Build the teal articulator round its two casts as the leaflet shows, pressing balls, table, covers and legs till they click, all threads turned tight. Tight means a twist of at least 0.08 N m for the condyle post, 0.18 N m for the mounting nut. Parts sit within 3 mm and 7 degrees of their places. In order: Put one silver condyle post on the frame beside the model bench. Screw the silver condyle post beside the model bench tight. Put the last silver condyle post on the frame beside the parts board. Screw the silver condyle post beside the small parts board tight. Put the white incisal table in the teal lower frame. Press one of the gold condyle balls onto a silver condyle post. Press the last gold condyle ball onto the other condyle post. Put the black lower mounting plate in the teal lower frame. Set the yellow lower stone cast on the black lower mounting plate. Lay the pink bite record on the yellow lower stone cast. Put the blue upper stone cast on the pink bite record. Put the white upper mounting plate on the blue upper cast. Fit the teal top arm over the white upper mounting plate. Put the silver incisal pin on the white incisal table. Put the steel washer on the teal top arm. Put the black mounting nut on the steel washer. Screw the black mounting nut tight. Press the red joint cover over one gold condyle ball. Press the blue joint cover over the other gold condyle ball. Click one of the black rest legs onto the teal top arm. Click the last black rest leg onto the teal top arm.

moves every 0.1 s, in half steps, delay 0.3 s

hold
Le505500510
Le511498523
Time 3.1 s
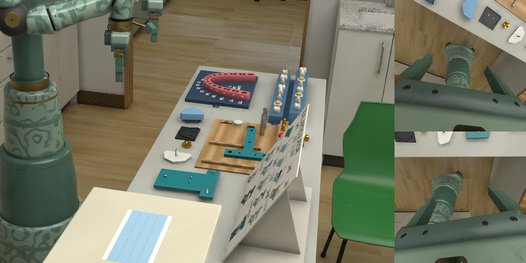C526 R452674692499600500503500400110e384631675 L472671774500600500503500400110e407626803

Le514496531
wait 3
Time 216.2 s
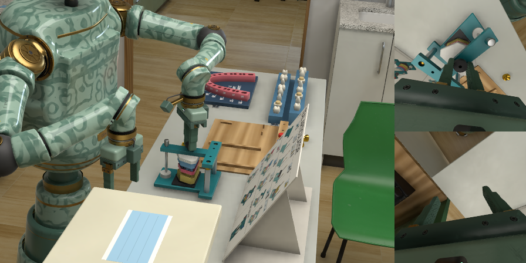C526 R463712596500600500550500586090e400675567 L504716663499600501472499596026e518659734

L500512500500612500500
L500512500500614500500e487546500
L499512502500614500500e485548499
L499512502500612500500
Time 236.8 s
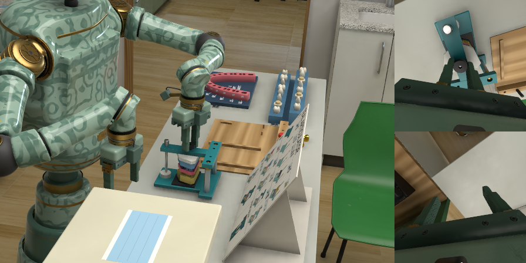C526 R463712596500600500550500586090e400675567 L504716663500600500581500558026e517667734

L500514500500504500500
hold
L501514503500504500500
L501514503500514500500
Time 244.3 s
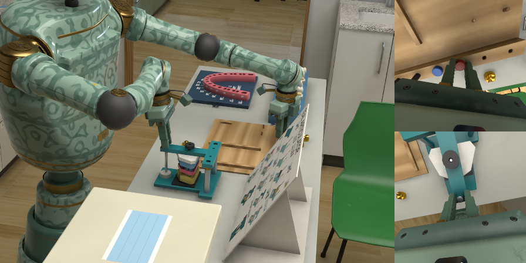C526 R487717667516599497480500402019e460659599 L579738732500600500566500575020e515675766

L500492500
L497482497500504500500
L483462483500532500500
L466444466499562502500
L443440440499580502500
L425448421500586500500
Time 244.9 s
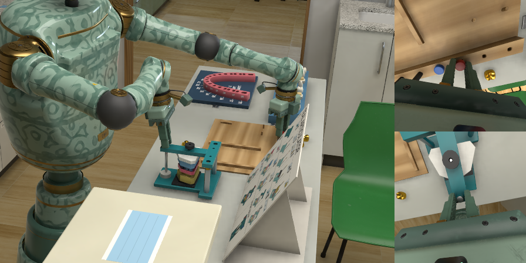C526 R487717667516599497480500402019e460659599 L579735731500600500569500572020e516675766

L414458410500584500500
L410466409499578502500
L411470407499566504500
L410474404499558502500
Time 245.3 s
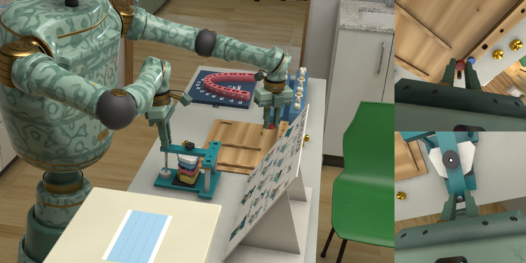C526 R487717667516599497480500402019e460659599 L563723715501600500599499514020e515673770

L408478404501548503500
L408478404499538502500
L410480404499528502500
L415484413500518500500
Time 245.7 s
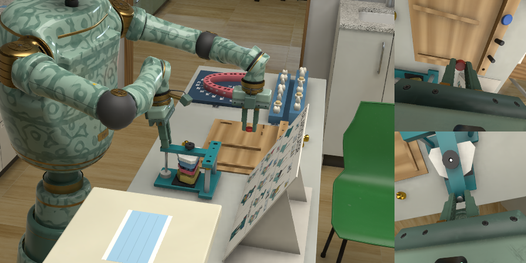C526 R487717667516599497480500402019e460659599 L546718697500600499596500474020e516673764

L433492432500510500500
L459500457
L480502480
hold
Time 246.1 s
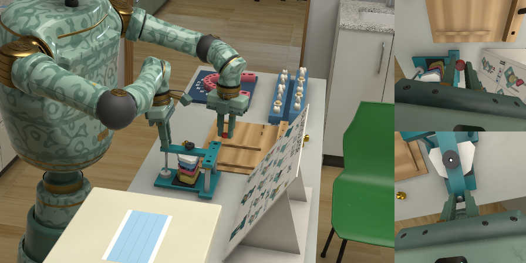C526 R487717667516599497480500402019e460659599 L526714676500600500590500456020e518671747

hold
hold
L497502501
L494504500
L491506501
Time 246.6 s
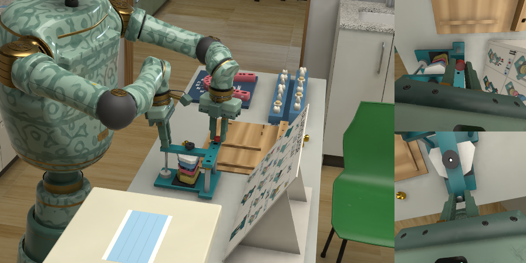C526 R487717667516599497480500402019e460659599 L524714673500600500590500456020e518671745

L494508500
L497508501
L500506500
L500506500
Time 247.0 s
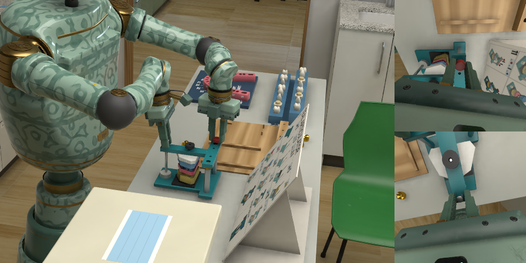C526 R487717667516599497480500402019e460659599 L523715673500600500590500456020e517672745

L500506500
hold
hold
R500504500 L497506501500502500500
